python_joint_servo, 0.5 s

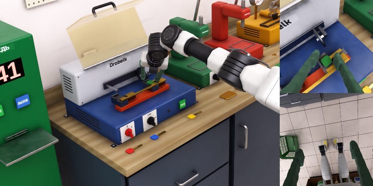R joints 166 3 -87 104 -84 39 -166, 432 11 196, 0 0 -100, 0 -100 0, 124. L joints 142 8 -131 20 -38 43 86, 969 258 151, 57 -30 -77, -67 -71 -22, 39. Torso joints 278. Camera -312 1344 962, 69 -55 -47, -65 -75 -8
right.servo_j([2.903, 0.051, -1.525, 1.807, -1.461, 0.680, -2.897])
right.gripper.move(0.124)
left.servo_j([2.481, 0.135, -2.287, 0.345, -0.664, 0.759, 1.509])
left.gripper.move(0.039)
torso.move(0.278)

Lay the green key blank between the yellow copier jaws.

right.servo_j([2.904, 0.050, -1.523, 1.808, -1.462, 0.680, -2.895])
left.servo_j([2.535, 0.218, -2.135, 0.505, -0.762, 0.599, 1.450])
